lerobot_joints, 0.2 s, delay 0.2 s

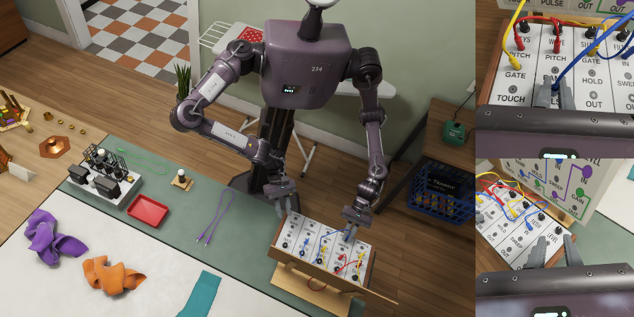R joints 79 37 -120 117 -14 -55 -66, 465 -27 193, 69 25 -68, 35 -94 0, 27. L joints -9 28 -5 96 -32 -28 -154, 513 236 93, 66 -30 -69, -42 -91 -1, 10. Torso joints 889. Base. Camera 1021 -272 1277, -59 5 -80, 0 100 7
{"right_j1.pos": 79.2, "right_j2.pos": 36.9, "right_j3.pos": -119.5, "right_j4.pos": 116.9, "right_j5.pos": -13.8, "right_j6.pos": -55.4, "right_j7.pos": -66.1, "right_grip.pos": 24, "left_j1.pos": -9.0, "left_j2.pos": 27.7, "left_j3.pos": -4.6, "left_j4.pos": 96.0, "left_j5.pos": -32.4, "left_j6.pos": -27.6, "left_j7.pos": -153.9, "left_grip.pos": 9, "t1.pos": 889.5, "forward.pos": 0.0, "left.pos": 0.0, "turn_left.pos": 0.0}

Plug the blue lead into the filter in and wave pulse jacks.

{"right_j1.pos": 79.1, "right_j2.pos": 36.9, "right_j3.pos": -119.1, "right_j4.pos": 116.5, "right_j5.pos": -14.3, "right_j6.pos": -55.1, "right_j7.pos": -65.9, "right_grip.pos": 24, "left_j1.pos": -8.1, "left_j2.pos": 27.3, "left_j3.pos": -5.8, "left_j4.pos": 93.1, "left_j5.pos": -31.3, "left_j6.pos": -26.5, "left_j7.pos": -155.1, "left_grip.pos": 0, "t1.pos": 888.8, "forward.pos": 0.1, "left.pos": 0.0, "turn_left.pos": 0.0}
